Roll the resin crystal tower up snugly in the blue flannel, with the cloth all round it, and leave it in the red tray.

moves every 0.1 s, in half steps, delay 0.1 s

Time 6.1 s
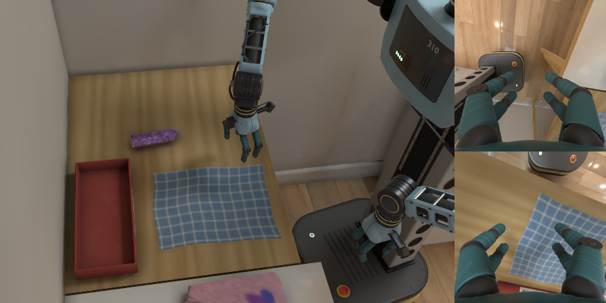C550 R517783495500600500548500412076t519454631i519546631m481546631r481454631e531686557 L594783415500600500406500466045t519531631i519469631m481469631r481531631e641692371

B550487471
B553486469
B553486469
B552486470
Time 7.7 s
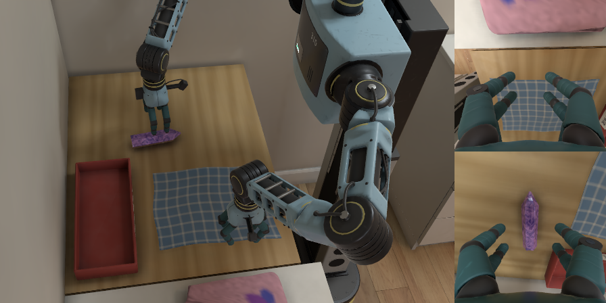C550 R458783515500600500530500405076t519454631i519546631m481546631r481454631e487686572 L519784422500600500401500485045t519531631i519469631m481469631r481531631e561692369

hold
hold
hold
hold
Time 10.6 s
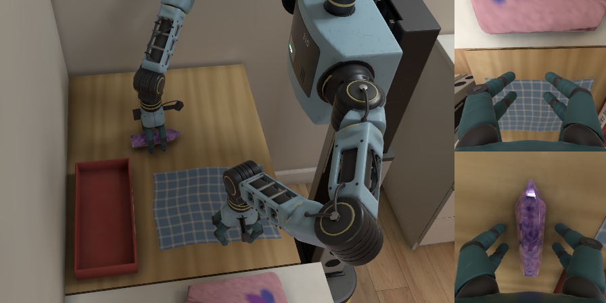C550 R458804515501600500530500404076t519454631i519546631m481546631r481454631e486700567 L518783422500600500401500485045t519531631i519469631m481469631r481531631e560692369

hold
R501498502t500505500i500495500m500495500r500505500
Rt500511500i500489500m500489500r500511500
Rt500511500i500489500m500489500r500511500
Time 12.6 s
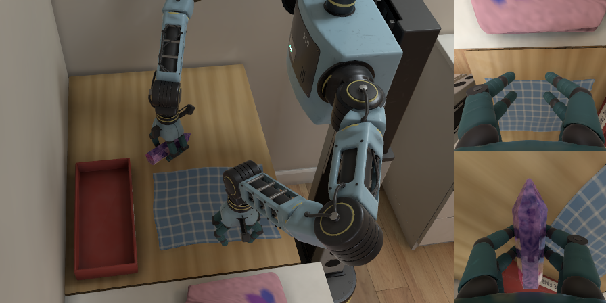C550 R472794494500600500574500432025t519479630i519521630m481521630r481479630e483696556 L518783422500600500401500485045t519531631i519469631m481469631r481531631e560692369

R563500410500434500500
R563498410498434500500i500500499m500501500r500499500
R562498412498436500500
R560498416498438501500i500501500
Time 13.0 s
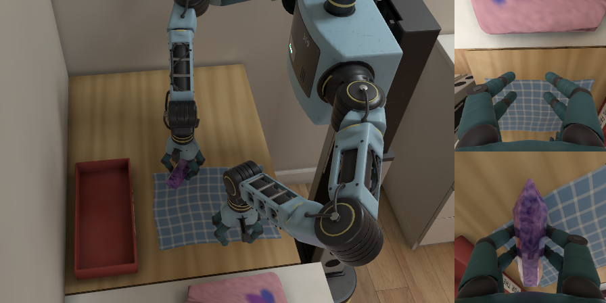C550 R483795477500600501595500468025t519480631i519521631m481521631r481479631e485698541 L518783422500600500401500485045t519531631i519469631m481469631r481531631e560692369

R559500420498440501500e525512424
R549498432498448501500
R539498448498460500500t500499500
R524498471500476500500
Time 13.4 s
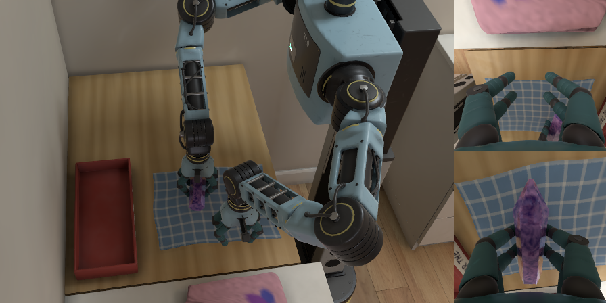C550 R493795463500600500600500505026t519480631i519522631m481522631r481478631e489700528 L518783422500600500401500485045t519531631i519469631m481469631r481531631e560692369

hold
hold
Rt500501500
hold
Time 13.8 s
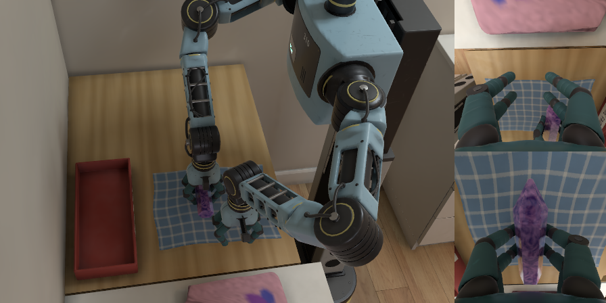C550 R496795459500600500599500516027t519479631i519522631m481522631r481478631e491701524 L518783422500600500401500485045t519531631i519469631m481469631r481531631e559692369

R501500502
R503512503498502500500
R507524506498504500500
R507532506
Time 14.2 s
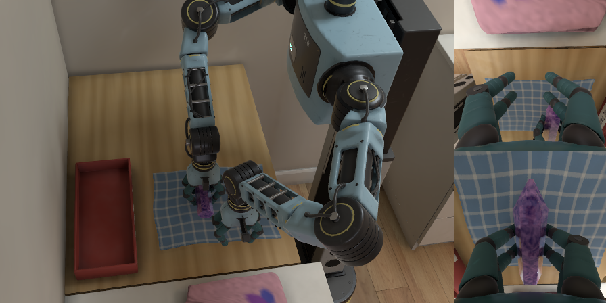C550 R496796459500600500599500515027t519479631i519523631m481522631r481478631e491702524 L518783422500600500401500485045t519531631i519469631m481469631r481531631e559692369

R507534504
R503530503500502502500e510534500
R503526503e509534504
Re506522501
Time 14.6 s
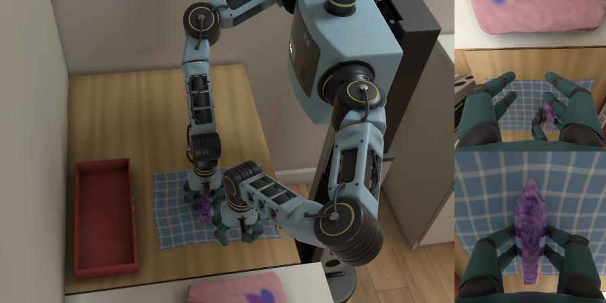C550 R497803459500600500599500513027t519479631i519523631m481522631r481478631e492706524 L518783422500600500401500485045t519531631i519469631m481469631r481531631e559692369

R501506502500500500500
hold
hold
hold
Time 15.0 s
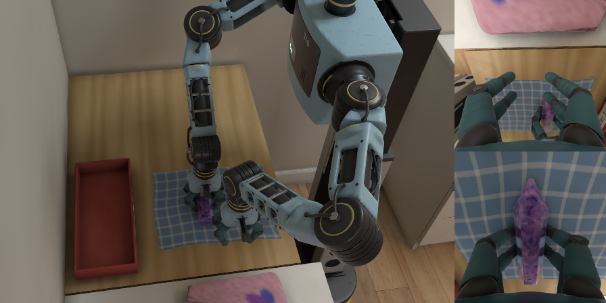C550 R497804459500600500599500513027t519479631i519523631m481522631r481478631e493709524 L518783422500600500401500485045t519531631i519469631m481469631r481531631e559692369

L506502508
R501496502 L513506515
Rt500499500i500501500m500501500r500499500 L519510525e489512503
R501494502t500496500i500504500m500504500r500496500 L522514530e489518503
R501494502t500494500i500506500m500506500r500494500 L525516535e486522505
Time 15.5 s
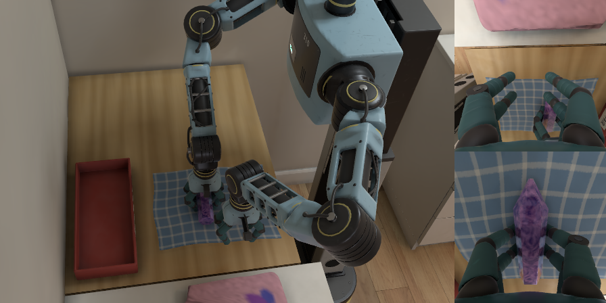C550 R497804459500600500599500513027t519479631i519523631m481523631r481478631e493709524 L519785424500600500401500485045t519531631i519469631m481469631r481531631e558693369

R501490502t500482499i500517500m500517500r500483500 L530518538500502500500
R501472502t500482499i500518500m500518500r500482500 L531518541
R503450503i500513500m500512500r500487500 L531520542
R514434510t500497500i500503500m500503500r500497500 L531520542
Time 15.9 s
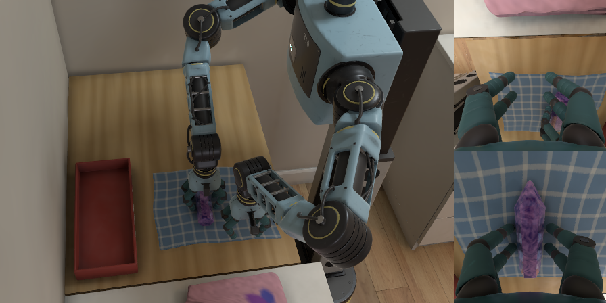C550 R497802459500600500599500513055t519464631i519535631m481535631r481465631e492708525 L524788430500600500401500486045t519531631i519469631m481469631r481531631e555697370

R528434521t500503500i500498500m500498500r500502500 L529520542
R558456541i500497500m500497500r500503500 L529520542
R584482561e485478527 L531520542500502500500
R602502572i500498500e490490522 L531520541
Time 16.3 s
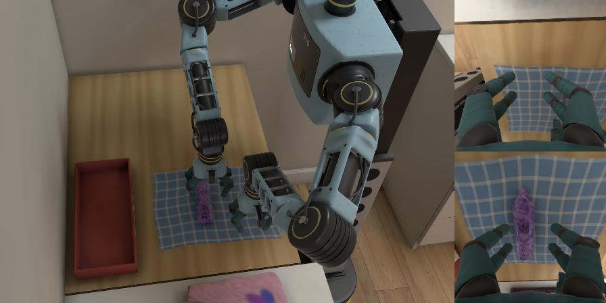C550 R503791463500600499599500513060t519462631i519538631m481538631r481462631e488700531 L529792438500600500401500486045t519531631i519469631m481469631r481531631e548703374

R606510573i500499500e494496515 L529518540
R605520567 L528518536
R600526555 L525516533
R587528542 L521512526
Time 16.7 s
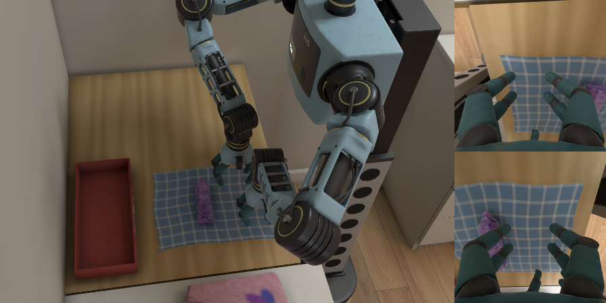C550 R521793476499600499599501513059t519463631i519538631m481538631r481462631e487701532 L534796445500600500401500487045t519531631i519469631m481469631r481531631e544708377

R569526531 L516508520
R543516519 L509504513
L504502507
hold
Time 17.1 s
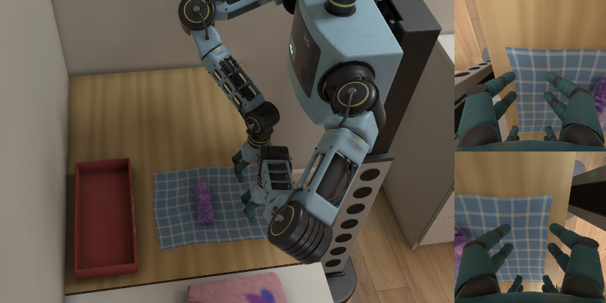C550 R532797480500600500599500513059t519463631i519538631m481538631r481462631e489705531 L537797448500600500401500487045t519531631i519469631m481469631r481531631e542710379

R501500502
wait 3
R501500502
R501502502
hold
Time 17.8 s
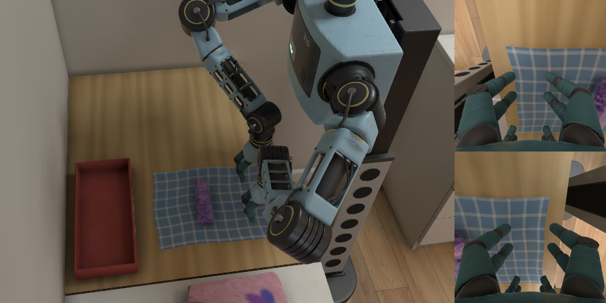C550 R532797481500600500599500513059t519463631i519538631m481538631r481462631e489705531 L537797448500600500401500487045t519531631i519469631m481469631r481531631e542710379

R501500502
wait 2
R491516502500498500500t500505500i500495500m500495500r500505500 L495516503500498500500
R485532504500496500500 L489532503e486512515
R485540504t500505500i500495500m500495500r500505500 L491540504500498500500e486516517
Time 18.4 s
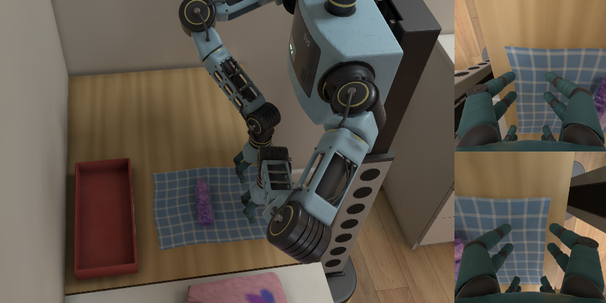C550 R532799481500600500599500514055t519465631i519536631m481536631r481464631e489705531 L536799448500600500401500486045t519531631i519469631m481469631r481531631e542710379

R491536504t500502500 L495534503e488514516
R498522501t500506500i500491499m500490499r500509499 L500522502
Rt500503500i500496500m500496500r500504500
Rt500507499i500490498m500490498r500510498 Lt500501500
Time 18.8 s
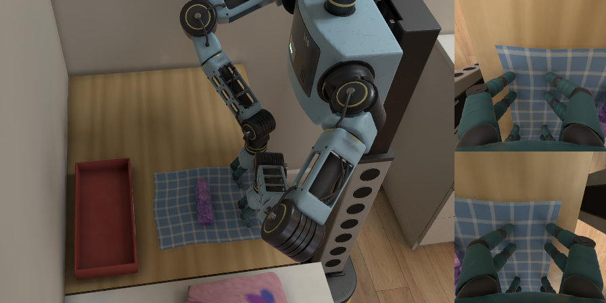C550 R530805481500600500599500515044t519470631i519530631m481530631r481470631e490708531 L535804448500600500401500485045t519530631i519469631m481469631r481531631e540713382

Rt500506499i500492499m500492499r500508499
Rt500504499i500494499m500495499r500505499 Lm500499500
Rt500503500i500498500m500498500 Li500499500
Rr500501500 Lt500501500
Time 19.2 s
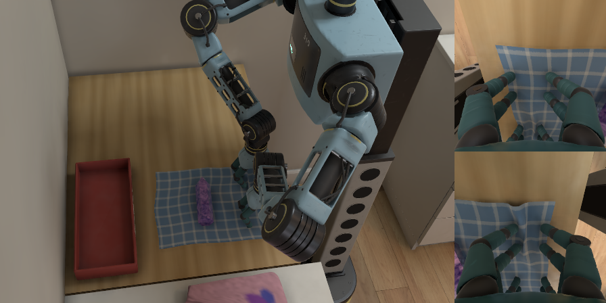C550 R530805481500600500599500515032t519475630i519523630m481523630r481477630e490708531 L535804448500600500401500485045t519531631i519469631m481469631r481531631e540713382

Rt500505500i500495499m500494499r500506499 Lt500495500i500505500m500505500r500495500
Rt500511497i500486496m500486496r500514496
Rt500516495i500478492m500478492r500522492
R501500502t500515496i500480493m500480493r500520493 Lt500495500i500505500m500505500r500495500
Rt500511497i500485494m500485494r500515494 Lt500495500i500505500m500505500r500495500
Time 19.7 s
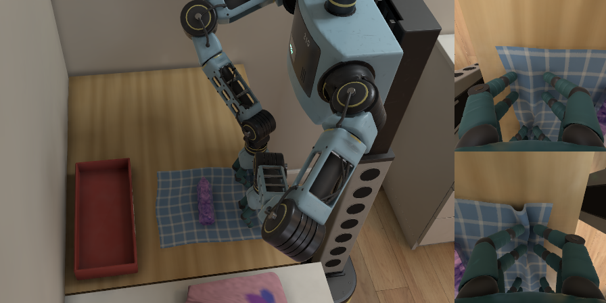C550 R530805481500600500599500515005t519487627i519509626m481509626r481490626e490708531 L535804448500600500401500485038t519527631i519472631m481473631r481527631e540713382

Rt500507499i500491498m500490497r500511497 Lt500495500i500505500m500505500r500495500
Rt500507498i500492498m500490496r500511496 Lt500495500i500505500m500505500r500495500
Rt500507498m500489496r500512496 Lt500495500i500505500m500505500r500495500
Rt500508497i500491496m500488495r500513494 Lt500495500i500505500m500505500r500495500
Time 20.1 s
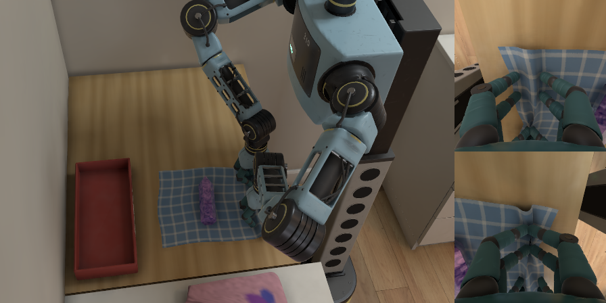C550 R530805481500600500599500515000t519492627i519503625m481506626r481494626e490708531 L535804448500600500401500485029t519521631i519477631m481477631r481522631e540713382

Ri500490495 Lt500495500i500505500m500505500r500495500
Rt500508497m500487494 Lt500495500i500505500m500505500r500495500
Rr500514493 Lt500495500i500505500m500505500r500495500
Rt500509497i500489495m500487494 Lt500495500i500505500m500505500r500495500
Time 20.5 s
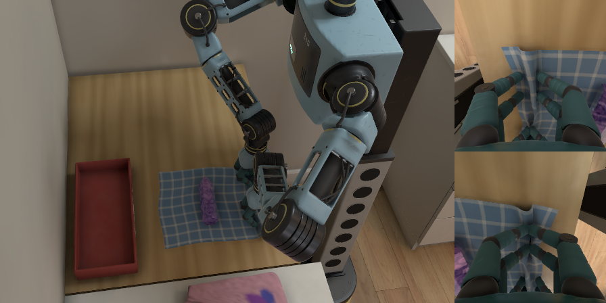C550 R530805481500600500599500515000t519492628i519503626m481505627r481494627e490708531 L535804448500600500401500485018t519516631i519482631m481482631r481518631e540713382

Lt500495500i500505500m500505500r500495500
Rm500486494r500515493 Lt500495500i500505500m500505500r500495500
Rt500510496i500488494m500486493 Lt500495500i500505500m500505500r500495500
Lt500495500i500504500m500505500r500495500
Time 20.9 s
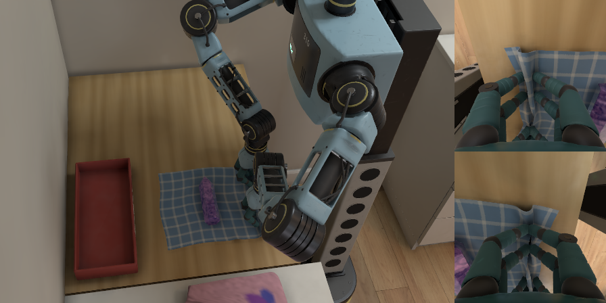C550 R530805481500600500599500515000t519493628i519503626m481505627r481494628e490708531 L535804448500600500401500485007t518511631i519487631m481488631r481513631e540713381

Ri500487494m500485493r500516492 Lt500495500i500504500m500505500r500495500
Rt500510495m500485492 Lt500495500i500504500m500504500r500495500
Ri500486493r500517492 Lt500495500i500504500m500504500r500495500
Rt500511495 Lt500498500i500505500m500505500r500494500
Rr500517491 Lt500500499i500503500m500506500r500493500
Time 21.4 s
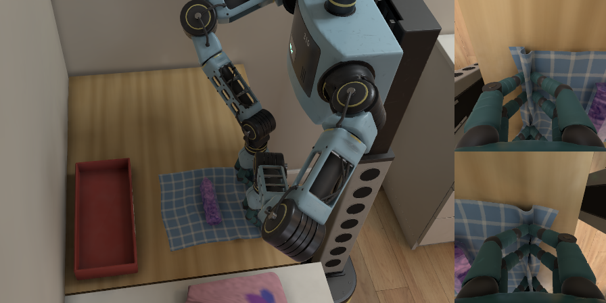C550 R530805481500600500599500515000t519493629i519503627m481505628r481494628e490708531 L535804448500600500401500485000t518506632i519490632m481492632r481509632e540713381

Rm500484492 Li500501499m500507499r500498499
Lt500495498i500506497m500506497r500493497
Lt500488495i500515493m500515492r500484492
Rr500517491 Lt500483492i500523488m500522486r500475486
Rm500484491 Lt500481490i500526485m500525484r500472484
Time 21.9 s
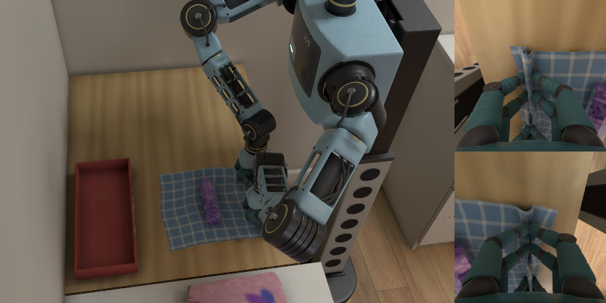C550 R530805481500600500599500515000t519493629i519503627m481505628r481494628e490708531 L535804448500600501401500485000t518506632i519491631m481493632r481509632e540713381

Li500526486m500525485
Lr500473485
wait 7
L504504501
R502500500
L502502500
hold
R501500502
hold
hold
hold
R494484501 L496486501
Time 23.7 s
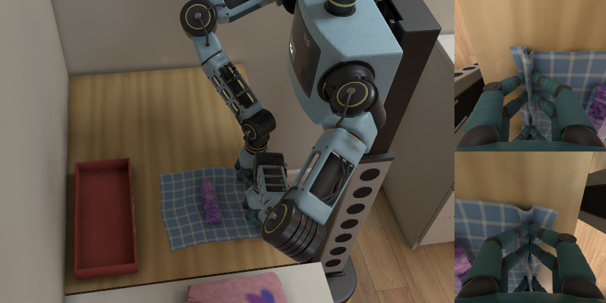C550 R530804481500600500599500515000t519493629i519503627m481505628r481494628e490708531 L535804448500600500401500485000t518506631i519491631m481494631r481509632e540713381

R488470499 L490472500
R482460498 L484460500
R484460498 L484460500
R489472502t500500502i500503504m500501503r500499503 L487472501
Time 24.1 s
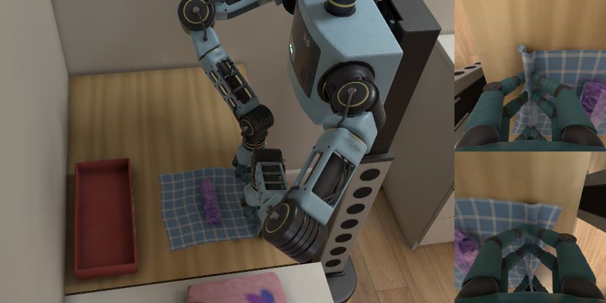C550 R527798480500600500599500515000t519493629i519503627m481505628r481494628e488704533 L532798448500600500401500485000t518506631i519491631m481494631r481508632e540710380

R496486501 L496486501
Rt500501502r500501502
Rt500504500i500498501m500497500r500504500
Rt500505498i500494498m500493497r500507497
Rt500511495i500485493m500484492r500517492
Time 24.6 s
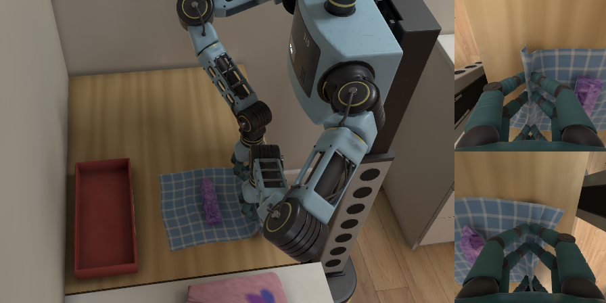C550 R526797480500600500599500515000t519494631i519506631m481506631r481494631e488703533 L532797448500600500401500485000t518506631i519491631m481494631r481508632e540709380

Rt500505497i500492496m500491496r500509496
Rt500503499i500495498m500494498r500506498
R503502503t500501499i500498498m500497498r500503498 L501502502
R505506503t500494500i500506500m500505500r500495499 L503506503
R508510502t500486500i500514500m500514500r500486500 L506510501
R510514502t500485500i500516501m500516500r500484500 L508510502
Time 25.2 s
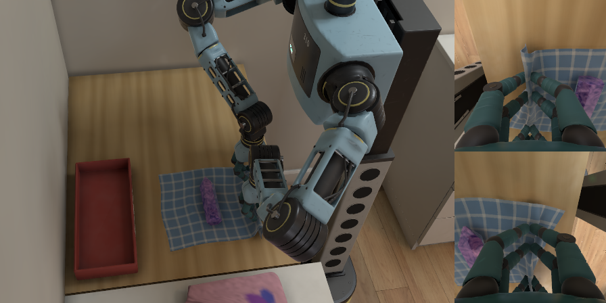C550 R527797480500600500599500515001t519491631i519508630m481508631r481492631e488703533 L532798448500600500401500485000t518506631i519491631m481494631r481508632e540709380

R512514503 L508512502
R511514505i500507500r500493500 L509512504
R509512504t500499500m500502500r500498500 L507512504
R509514504 L507510504
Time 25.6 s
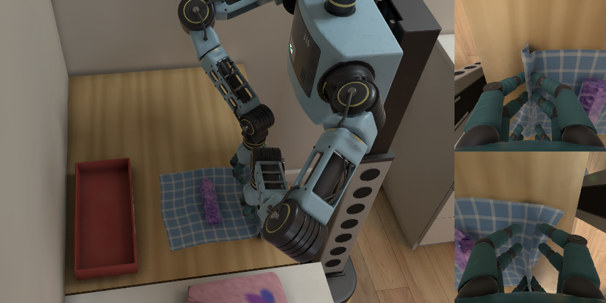C550 R528800481500600500599500515028t519478631i519522631m481522631r481478631e488705532 L533800448500600500401500485000t518506631i519491631m481494631r481508632e540710380

R508518502 L506512501
R506524501 L508512502
R503522503 L505510503
hold
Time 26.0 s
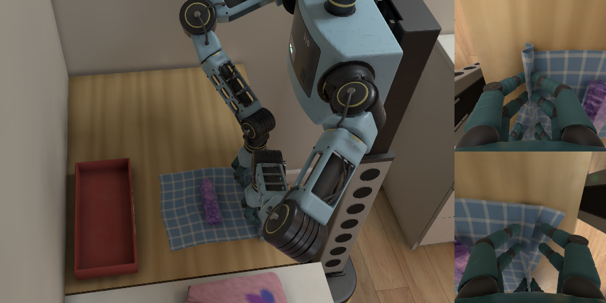C550 R529804481500600500599500515028t519478631i519522631m481522631r481478631e489707531 L534802448500600500401500485000t518506631i519491631m481494631r481508632e540712381

R501504502
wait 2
Rt500505500i500495500m500495500r500505500
hold
R501500502r500505500
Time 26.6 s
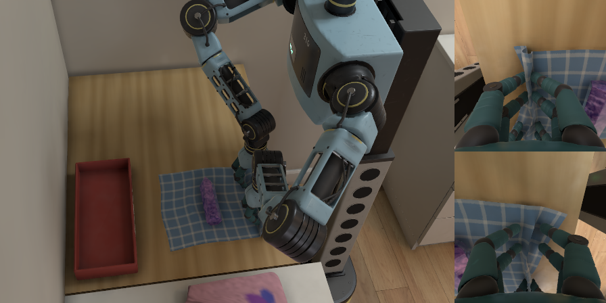C550 R530804481500600500599500515025t519480631i519521631m481520631r481480631e490708531 L534802448500600500401500485000t518506631i519491631m481494631r481508632e540712381

Rt500505500i500495500m500495500r500505500
Rt500505500i500495500m500495500r500505500
Rt500505500r500505500
Rt500505500i500495500m500495500r500506500
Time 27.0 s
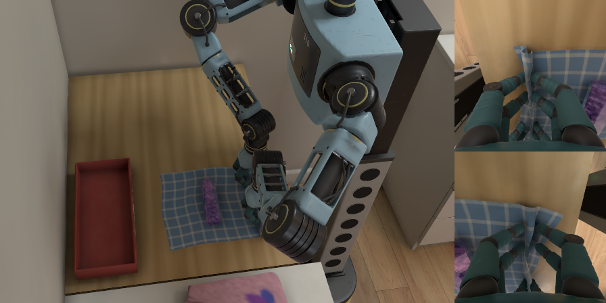C550 R530804481500600500599500515013t519486631i519515631m481515631r481484631e490708531 L534802448500600500401500485000t518506631i519491631m481494631r481508632e540712381

Rt500505500i500495500m500495500r500506500
Rt500505500i500495500r500506500
Rt500505500i500495500m500495500r500506500
Rt500505500i500495500m500495500r500506500
